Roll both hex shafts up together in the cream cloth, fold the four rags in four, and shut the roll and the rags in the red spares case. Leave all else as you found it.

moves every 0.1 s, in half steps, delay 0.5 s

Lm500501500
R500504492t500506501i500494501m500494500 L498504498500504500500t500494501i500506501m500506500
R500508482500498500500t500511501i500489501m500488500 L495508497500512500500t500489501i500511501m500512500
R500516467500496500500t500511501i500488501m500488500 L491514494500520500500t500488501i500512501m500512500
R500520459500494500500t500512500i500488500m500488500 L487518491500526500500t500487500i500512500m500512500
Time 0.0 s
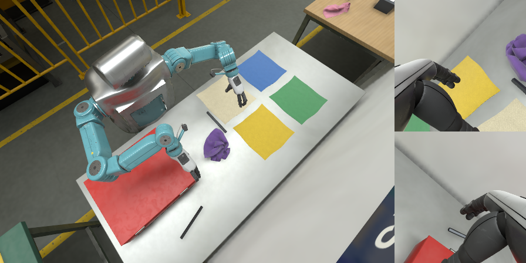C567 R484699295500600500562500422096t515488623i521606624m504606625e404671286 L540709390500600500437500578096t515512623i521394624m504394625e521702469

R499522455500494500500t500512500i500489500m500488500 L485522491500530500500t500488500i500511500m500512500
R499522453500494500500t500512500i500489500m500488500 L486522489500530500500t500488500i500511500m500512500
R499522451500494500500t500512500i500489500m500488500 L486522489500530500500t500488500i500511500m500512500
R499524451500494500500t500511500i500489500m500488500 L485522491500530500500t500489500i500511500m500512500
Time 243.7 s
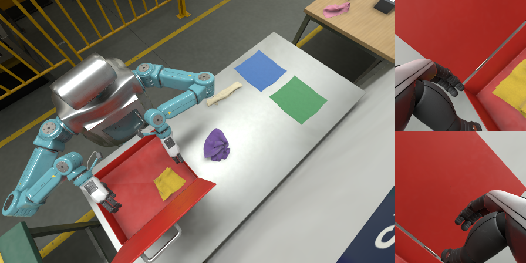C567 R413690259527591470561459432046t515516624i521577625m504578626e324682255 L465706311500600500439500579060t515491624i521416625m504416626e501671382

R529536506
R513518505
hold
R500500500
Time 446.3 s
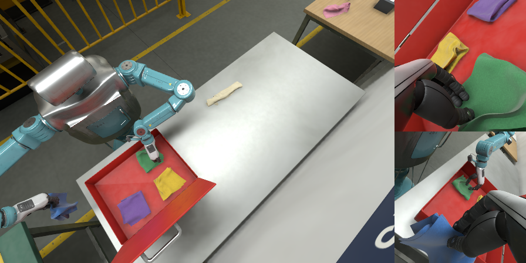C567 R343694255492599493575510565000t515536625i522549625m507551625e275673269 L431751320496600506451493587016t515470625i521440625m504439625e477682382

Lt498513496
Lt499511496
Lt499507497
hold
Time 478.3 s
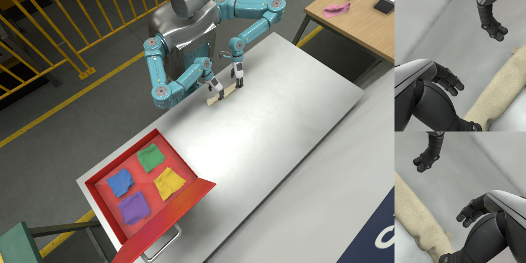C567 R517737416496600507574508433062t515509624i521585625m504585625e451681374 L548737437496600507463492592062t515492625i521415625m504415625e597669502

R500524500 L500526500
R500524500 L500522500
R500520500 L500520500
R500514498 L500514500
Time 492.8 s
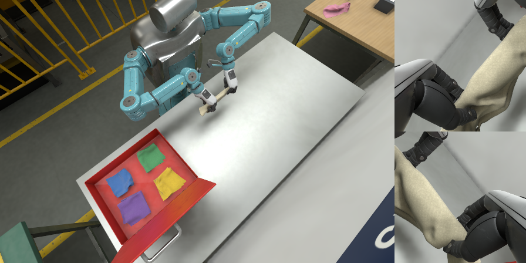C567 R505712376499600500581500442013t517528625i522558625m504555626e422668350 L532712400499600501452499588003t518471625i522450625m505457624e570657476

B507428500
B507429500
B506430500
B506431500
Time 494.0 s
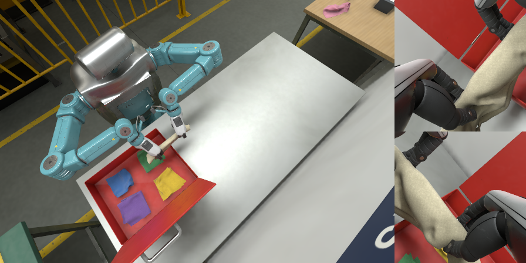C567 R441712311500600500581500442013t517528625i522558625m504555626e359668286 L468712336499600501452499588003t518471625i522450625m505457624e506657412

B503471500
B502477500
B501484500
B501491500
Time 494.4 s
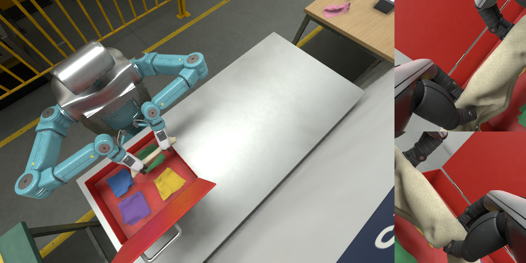C567 R425712295500600500581500442013t517528625i522558625m504555626e343668270 L452712319500600501452499588002t518471625i522450625m505457624e490657396

hold
hold
hold
hold
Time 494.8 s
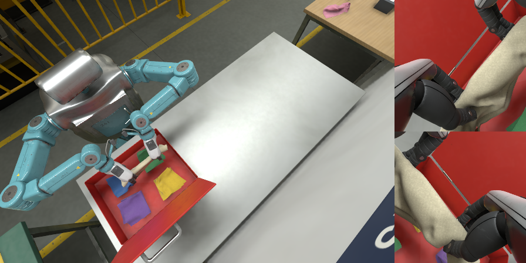C567 R415712286500600500581500442013t517528625i522558625m504555626e333668260 L443712310500600501452499588002t518471625i522450625m505457624e481657386

hold
hold
hold
hold
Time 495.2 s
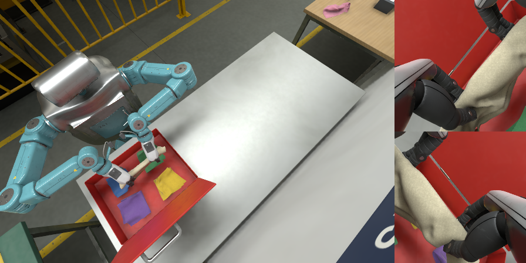C567 R414712284500600500581500442013t517528625i522558625m504555626e332668259 L441712308499600501452499588002t518471625i522450625m505457624e479657385

hold
R503506496496500497500 L505506497496502497500
R508516491493500495500 L508516491493502495500
R513526486491500492500 L511526488491500492500
R516530483490500490500 L513530484488500489500
R516532483488500489500 L516532483486502487500
R515532485488498487500 L516534483486502487500
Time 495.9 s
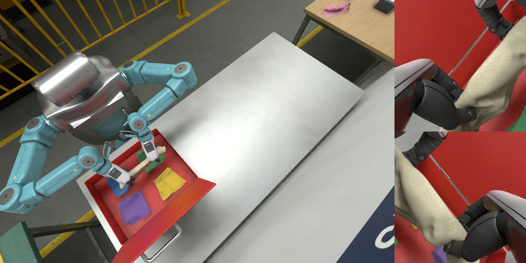C567 R414712284500600500581500442013t517528625i522558625m504555626e332668259 L441712308500600500452500588002t518471625i522450625m505457624e479657385

R515534485486498487500 L515534485488502489500
R513536484486500487500 L513534486486502489500
R513538488486500487500 L513536488486500487500e500526490
R510538490484500487500 L510540492485500485500e497528485
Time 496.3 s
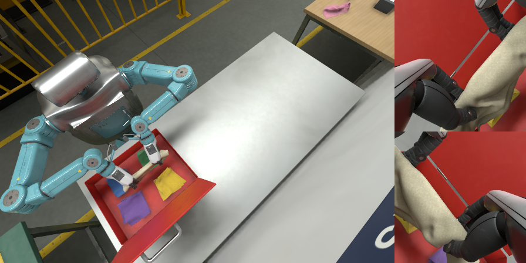C567 R417718281506600493581491442013t518528625i522558625m504555626e332672258 L444718305506600493452509587002t518471625i522450625m505457624e480661384

R508540491484500487500 L506540491485502485500e500532488
R505542493484500487500e504532503 L505542493484502487500e500538488
R503540496486500487500 L503542496486502489500e498538489
R500538498490500490500 L500538500489502492500e496536491
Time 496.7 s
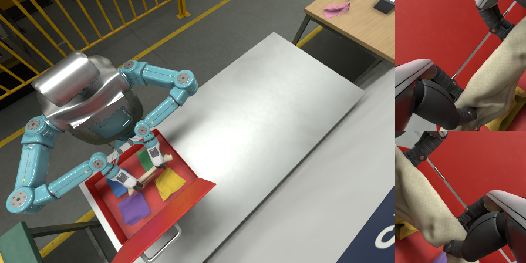C567 R420725277515597483580478444013t518528625i522558625m504555626e332678258 L448725301515598483454522586002t518471625i522450625m505457624e480667382

R500532500493500495500 L500532500493502493500e497528493
R500522500495500497500 L500522500e495518493
R497518505 L497518505498500498500e497514495
R492514509 L492516511e497512495
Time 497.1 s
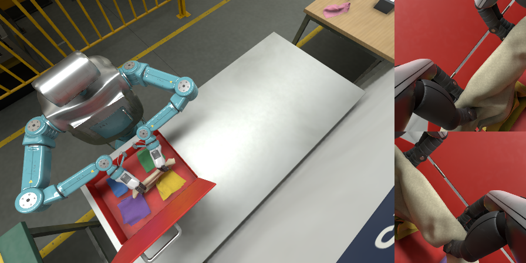C567 R422734275524593473577465447013t518528625i522558625m504555626e333685258 L450734299524593473457536583002t518471625i522451625m505457624e480674379

R489516512 L489516514502500500500
R487516514504500503500 L487514514504502503500
R487514514507500505500 L487514514507502505500
R487510514509500508500 L487512514509502508500
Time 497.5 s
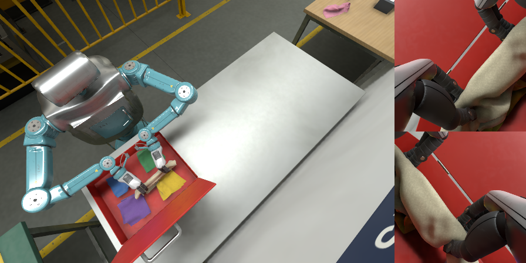C567 R423740275528591468575459449013t518528625i522558625m504555626e333691259 L450740299528591468459541581002t518471625i522451625m505457624e480680378

L492506511507500505500
R497500504504500503500
hold
hold
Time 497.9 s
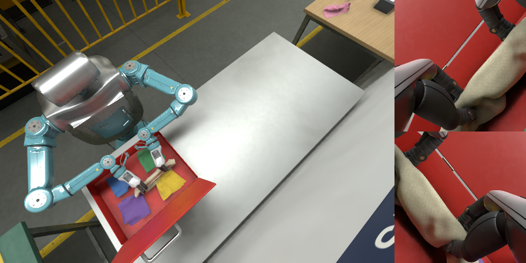C567 R420744278526592470576461448013t518528625i522558625m504555626e333694259 L447744302526592470458538582002t518471625i522451625m505457624e480683377

hold
hold
L500500500
hold
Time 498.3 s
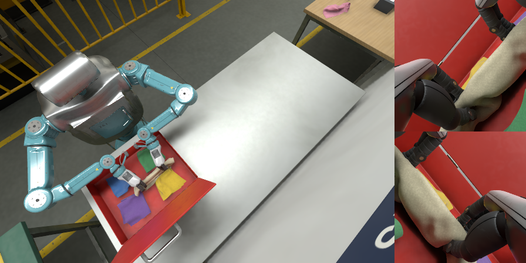C567 R419745279524593473577465447013t518528625i522558625m504555626e332694259 L446745303524593473456535583002t518471625i522451625m505457624e480683378

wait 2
R495504505505498505500 L496504507507502504500
R492510511512498511500 L492510511513502509500
R490512510515500515500 L489512512516502513500
R492510509517500516500 L492512511517500516500e500490502
R494510509517500516500 L492510509517500516500e502486502
R495510505517500516500 L493510507517502516500e502488502
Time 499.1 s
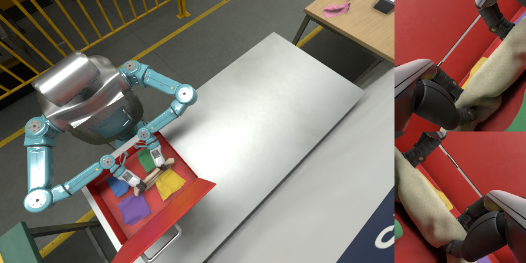C567 R419745279524593473577465447013t518528625i522558625m504555626e332694259 L446746303524593473456535583002t518471625i522451625m505457624e480683378

R497508504515500515500 L495512505517502516500e500494502
R498506502516500513500 L497516505518502514500e500496502
R500506502512500511500 L497516505514502511500e500498500
R500504500509498508500 L495516507511502508500e500502500
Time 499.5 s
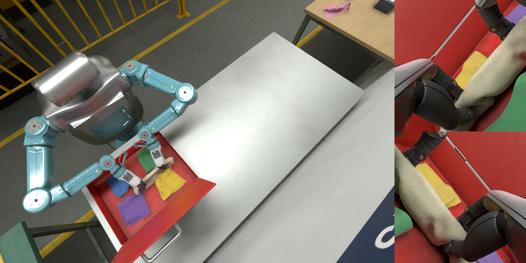C567 R417748281515597483580478444013t518528625i522558625m504555626e332693259 L445748305515597483454522586002t518470625i522450625m505457624e480682378

R500504500505498505500 L495516507e500506500
L496516507504500503500e500506500
hold
hold
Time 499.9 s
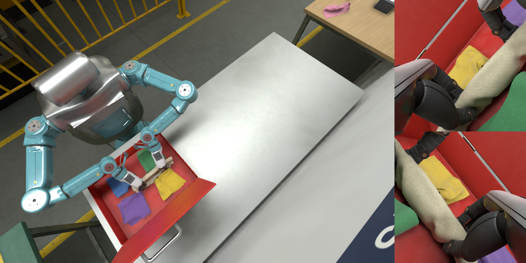C567 R416750282505600494581493442013t518528625i522558625m504554625e333691259 L444749306506600494452508588003t518471625i522450625m505456623e480679379

Rt497507499i499499500m500499500 L497514505
Rt497508499m500500499 L497514505502500502500t499481494i498512495m500499501
R500502500502500502500t497501499i500507500m500508500 L499510504t498491497i500497500m499488503
Rt498492499i500516500m500519500 L499506504504502503500t498505499i501482501m499476505
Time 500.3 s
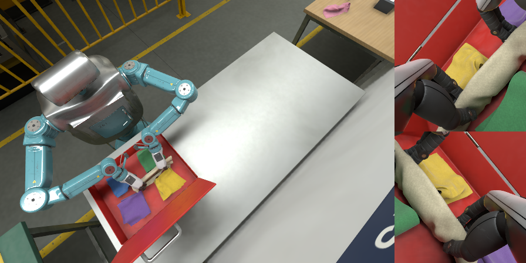C567 R416750283502600499582498442013t518528625i522558625m504554625e333690259 L443749306502600498452503588002t518471625i522451625m505458622e480678379

R500498498502500502500t499486499i500519500m500522500 L497502504504502503500t497513500i500477501m499467505
R500496500m500517500 L500500502t498517500i499478499m500473502
L500494502t499511500i498485498m500485499
R498498502 Lt500504500i499494499m500495499
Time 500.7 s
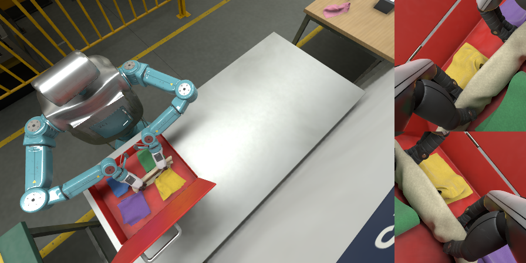C567 R416750283502600499582498442014t517527626i521559626m504555625e333690259 L443749306502600498452503588002t518471625i522451625m505458622e480678379

R498500502 L498498502
R497500504 L498500502t500499500
L498500502
R498500502 L498500502
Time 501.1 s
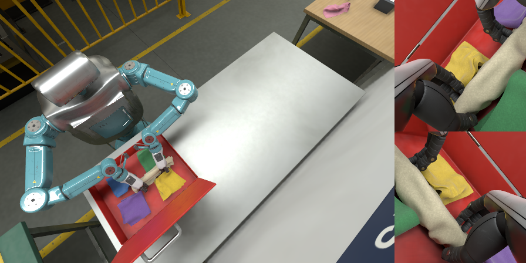C567 R416750282500600500582500442045t515517625i521577626m504576625e333689259 L443749307500600500452500588038t515480624i522429626m504428626e480678379

R498500502
L500500502
R500500502 L500500502
L500498502
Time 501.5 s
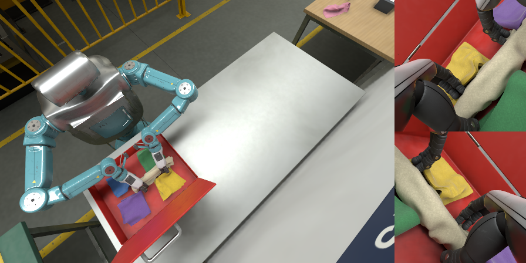C567 R415750283500600500582500442050t515514624i521579626m504579625e333689259 L443749307500600499452501588047t515484624i521423625m504422625e480678379

R500498500
L500498500
R500498500
hold
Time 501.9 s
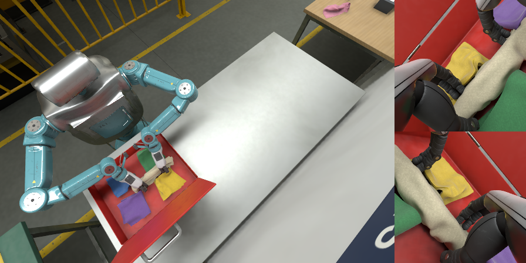C567 R415750283500600500582500442050t515514624i521579626m504579625e333689259 L442749308500600499452501588047t515484624i521423625m504422625e480678379

hold
hold
R500492500t500499500i500501500m500501500 L500494500t500502500i500498500m500498500
R500484500t500497500i500503500m500503500 L500488500t500507500i500493500m500493500
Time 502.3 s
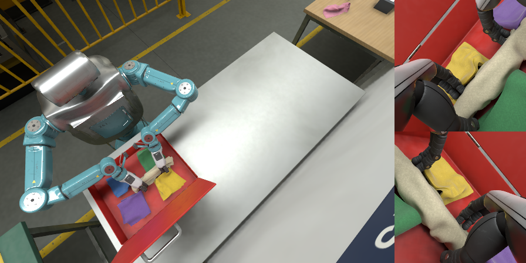C567 R415749283500600500582500442050t515514624i521579626m504579625e333689259 L442748308500600499452501588047t515484624i521423625m504422625e481678380

R500476500e500480498 L500480500
R500472500 L500474500
R498462500 L502464502
R496454497 L504456503e500468508
R495442495 L505446505e500458512
R491438492 L507440507e502460519
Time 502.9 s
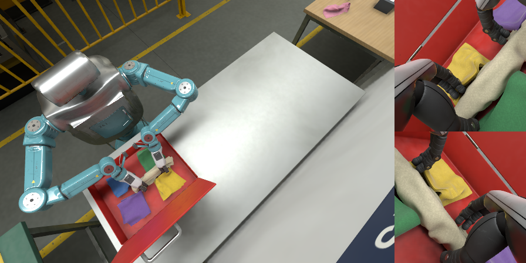C567 R415748284500600500582500442052t515513624i521580626m504580625e333688259 L442747308500600499452501588051t515486624i521420625m504420625e481677380

R488434489 L512436511
R484438487 L516438513
R484444487 L516444513
R486456487e478470500 L514456513
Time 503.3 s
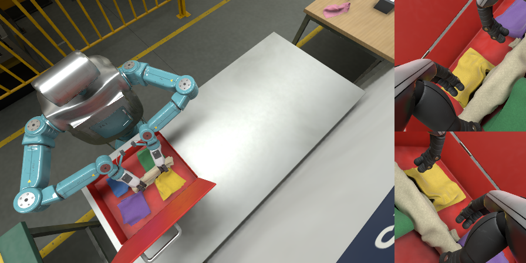C567 R414740283500600500582500442056t515511624i521582626m504582625e332683258 L443740308500600499452501588060t515491624i521416625m504416625e481672381

R491474492 L509476508
L504492503
hold
hold
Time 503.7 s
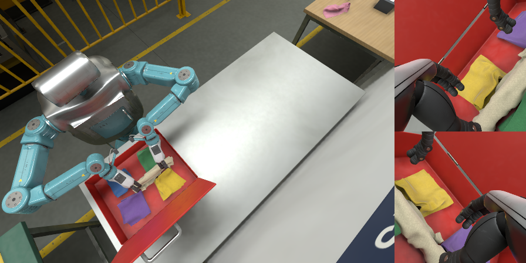C567 R412727281500600500582500442056t515511624i521582626m504582625e328676257 L445727310500600499452501588060t515491624i521416625m504416625e482665387

hold
R497488504500502500500t500506500i500495500m500494500 L516488503497498505500t500505500i500495500m500495500
R495474507t500511500i500489500m500489500 L531476508491494513500t500508500i500492500m500492500
R494460511498504498500t500508500i500496500m500498500 L548466514488492520500
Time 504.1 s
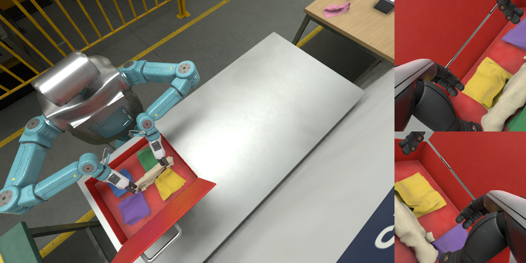C567 R410721280500600500582500442056t515511624i521582626m504582625e326672258 L447721312500600499452501588060t515491624i521416625m504416625e482662390

R491452515498504498500t500501500i500498500m500499500 L556460515485490526500
R489450514498504498500t500503500i500497500m500497500 L562458514482488527500
R489450514498504500500t500507499i500492499 L562456514482488527500e505514578
R489448514498504500500t501518496i500486497m501493498 L562456516483490525500e500508573
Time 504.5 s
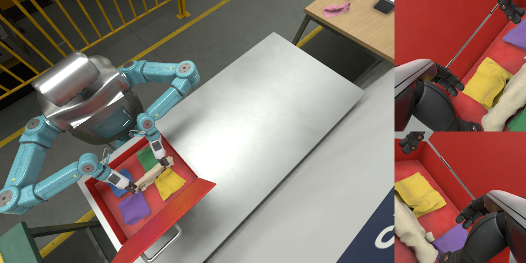C567 R410720280500600500581500442054t515512624i521581626m504581625e326672258 L448720312499600499452501588062t515492624i521415625m504415625e483662392

R491448516498504498500t500501500i500498500m500499500 L562456514483490525500
R491448516498506498500i500504501 L562458514482488527500
R491448515t499492502m500501501 L560458516482488527500
R489450514498504500500e500464510 L560458516483488525500e495510527
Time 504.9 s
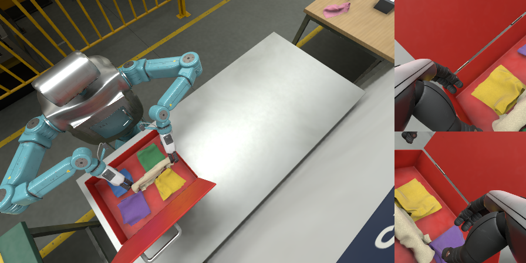C567 R408710282502600499580498440041t515519625i521575626m504575625e325667258 L458712315482598487445501584075t515498624i521408625m504408625e486665408

R489450514498504500500e500462512 L560458516483488525500
R491448515498506498500 L560458516482488527500
R493448515498506498500 L562460516482490527500
R493448515498504498500 L560460514483490525500
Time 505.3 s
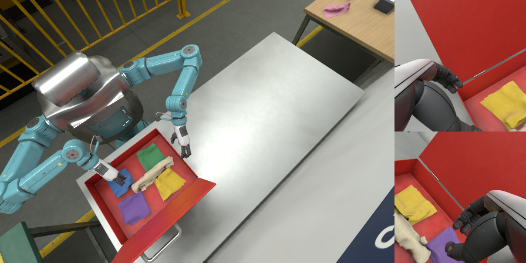C567 R406699286503600497578496437029t515526624i521568625m504571625e326661260 L471702317466590473439500579076t515498624i521408625m504408625e485668422

R495448513498504498500 L559460512483488525500
R498448512496504497500 L556460505482488527500
R500448512495504495500 L552464494482488527500
R502448511495504495500 L543468476483488525500
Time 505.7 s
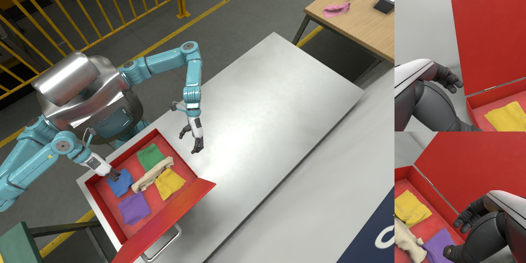C567 R404688288504600496575494434033t515523625i521571626m504571625e326654262 L483693320452578459432497574076t515498624i521408625m504408625e484671430

R502448511495504495500 L536472460483488525500
R504448511493504495500 L532474443483490525500
R504448511493504495500e504464523 L527478434482490527500
R504446511495504495500e497456528 L525478427482488527500e509498443
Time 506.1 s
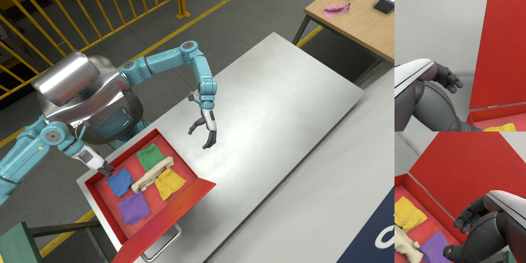C567 R403677291506600494573491432033t515523625i521571626m504571625e327648264 L495684322443562446428493569076t515498624i521408625m504408625e483672432

R504446511495504495500e492454531 L525478427483486525500
R504446511495504495500e496460530 L525476427483488525500
R504448511493506495500 L525480427482488527500
R504448509493506493500 L525480425482488527500
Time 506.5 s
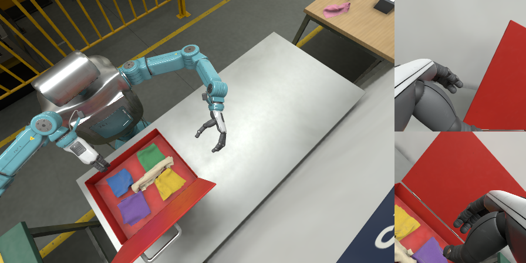C567 R403666294510599490571486431033t515523625i521571626m504571625e329642268 L503677314437543435424487564076t515498624i521408625m504408625e485673425

R504450511495504493500 L522478429483488523500
R502460509497502495500 L515484444486490518500
R503474507496502497500 L510490461491492515500
R504488503 L508494481
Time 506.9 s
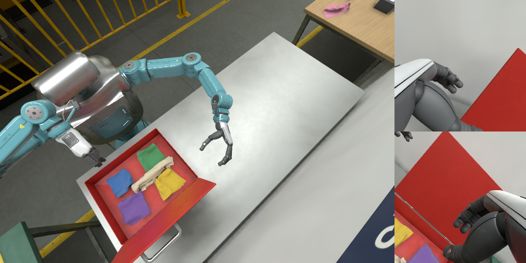C567 R404655296513598485568480429033t515523625i521571626m504571625e328633274 L508671298437522426423480560076t515498624i521408625m504408625e487673412

L503498495498498502500
hold
R500500500
hold
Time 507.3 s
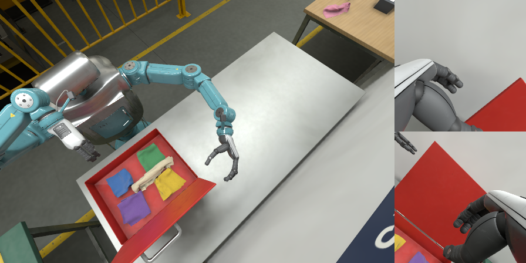C567 R405645298517597482565475428033t515523625i521571626m504571625e329628278 L513666284440502420422474557076t515498624i521408625m504408625e486676397

hold
L495500497t500495500i500503500m500503500
L489500492t500490500i500509500m500509500
L486500487t500486500i500512500m500512500
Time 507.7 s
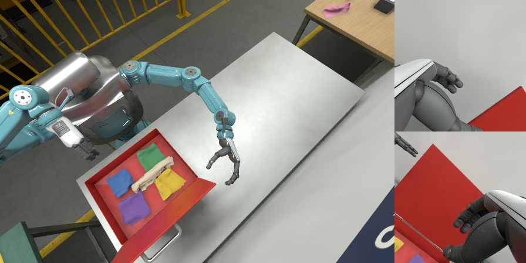C567 R406643298517597480564474428033t515523625i521571626m504571625e330627279 L514665281442498419422472556076t515498624i521408625m504408625e485676395

L483500484t500487500i500512500m500512500
L481500484t500489500i500512500m500512500
L479498484t500491500i500512500m500512500
L479498482t500491500i500512500m500512500
L479500482t500491500i500512500m500512500e498488491
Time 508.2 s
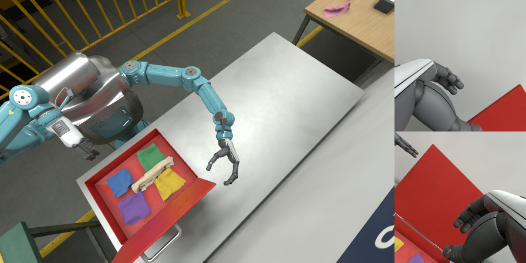C567 R406643298517597480564474428033t515523625i521571626m504571625e330627279 L513665280442499419422473556063t515492624i521414625m504414625e485676395

L481502484t500491500i500505500m500505500
L484500487t500497500i500505500m500505500
L488500489t500497500
L490500490t500501500i500501500m501500500
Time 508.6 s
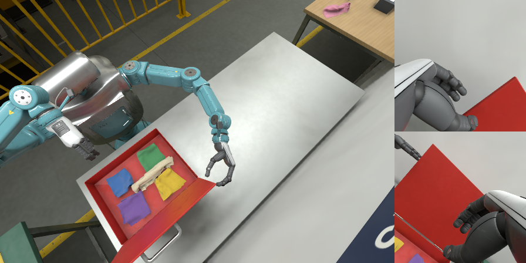C567 R406643298517597480564474428033t515523625i521571626m504571625e330627279 L509665277442499419422473556034t515478624i521429625m504429625e485675394

L491500492t501494499i500504499m500501500
L495500495t500498500i500501500
L496500497t500497499i500502499
Lt500494498i500504499m500503499
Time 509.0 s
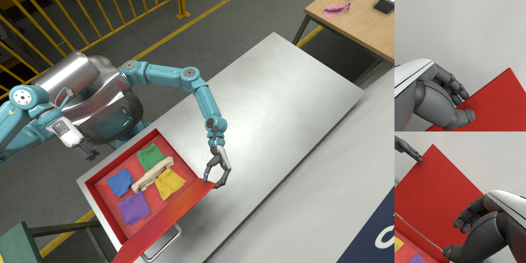C567 R406643298517597480564474428033t515523625i521571626m504571625e330627279 L505665274442499419422473556017t515470624i521438626m504438625e485673392

Lt500500501i500499500m500501500
Lt500501501m500499500
Lt500503501
Lt500501500m500499500
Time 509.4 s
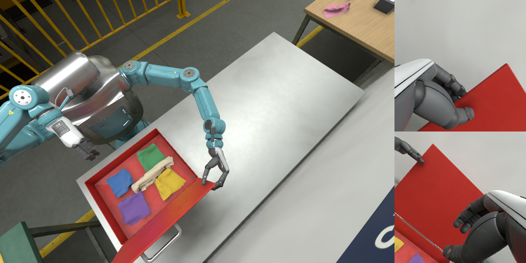C567 R406643298517597480564474428033t515523625i521571626m504571625e329627279 L503665272442499419422473556012t515467624i521441625m504439625e484673391

hold
hold
hold
L497500504498500498500
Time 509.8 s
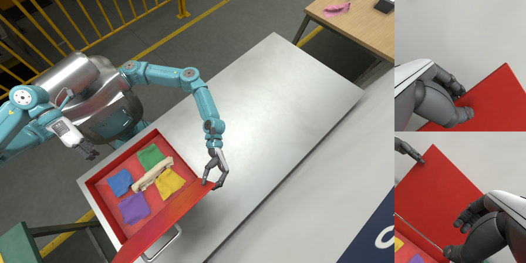C567 R406643298517597480564474428033t515523625i521571626m504571625e329627279 L503665272442499419422473556011t515466624i521441625m504440625e484673391

L495498507496502497500
L490496508496502497500
L487496512497502495500
L485494515495502493500
L484494519493502493500
L482494521492502490500m500502500
L479494522490502490500
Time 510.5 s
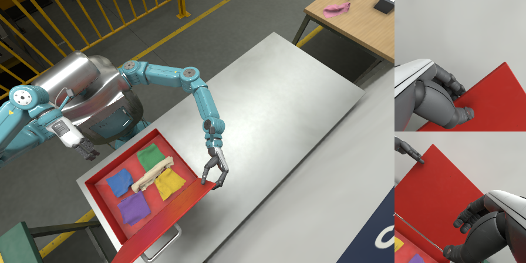C567 R406643298517597480564474428033t515523625i521571626m504571625e329627279 L503665273442498419422474557012t515467624i521440625m504439625e485673392

L477494524490504490500
L477496526490504490500i500502499
L476496528490502488500i499503500
L477498526492502488500m500502499
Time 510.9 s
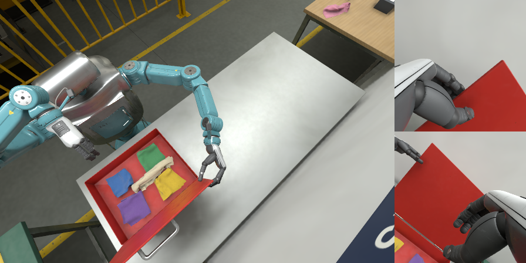C567 R406643298517597481564474428033t515523625i521571626m504571625e329627279 L500664276441498419421479558014t515467624i521438626m504438625e485674396

L477498526492504490500
L477500526490504490500m500501499
L477502526490504488500
L476502528490502488500i501500499m500499500
